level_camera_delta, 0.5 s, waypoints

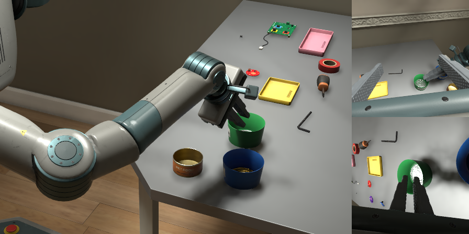R 164 724 1172, 40 74 55, -43 67 -60, 13. L 95 430 1341, 72 46 -52, -52 -14 -84, 128. Camera 798, 1 52 85, 100 -1 0

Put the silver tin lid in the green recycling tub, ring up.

R482390474516499489571 L500500500500500500500
